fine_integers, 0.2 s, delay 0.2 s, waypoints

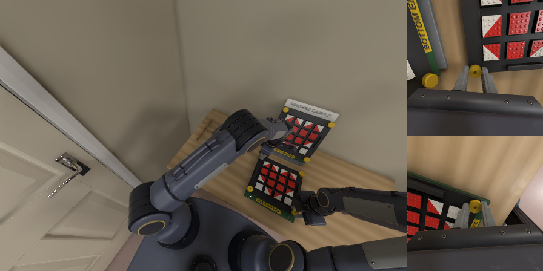R 282 -300 866, 0 0 -100, -96 -29 0, 23. L 510 -133 865, 0 0 -100, -95 32 0, 24. Base. Camera 42 26 1546, 56 22 -80, 37 -93 0
28195,-30039,86638,-25239,18659,18,2347,50975,-13309,86520,18289,-25514,26,2449,0,0,0

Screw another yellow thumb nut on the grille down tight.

28164,-30000,86551,-14269,28007,54,2010,50948,-13349,86573,5034,-30966,67,1962,0,-6,-4
